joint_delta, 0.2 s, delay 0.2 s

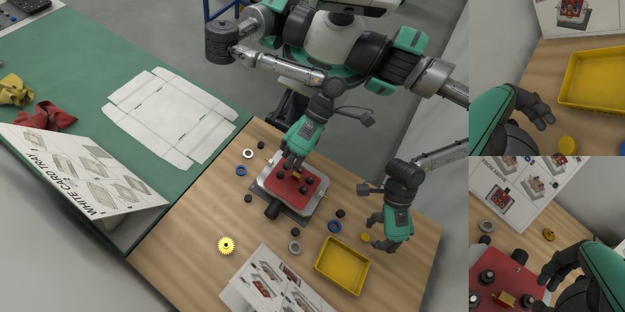R joints 110 9 -85 100 65 -98 93, 464 94 179, 0 -1 -100, 100 -8 0, 18, tips 16 32 123, 23 64 124, 6 65 124, -10 40 65, -21 39 59. L joints 125 80 -121 119 54 -79 86, 491 385 69, -1 0 -100, -75 -67 1, 35, tips 15 -22 125, 24 -72 125, 6 -72 125, -10 -40 66, -22 -39 59. Torso joints 217. Base. Camera 833 103 766, -42 -24 -87, -54 84 3

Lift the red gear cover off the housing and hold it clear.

R479467480478474514520509t499494502i500504501m500503502r500500501l500500501 L500501500500500500499501t500500500i500500500m500500500r500500499l501500499 B500500500
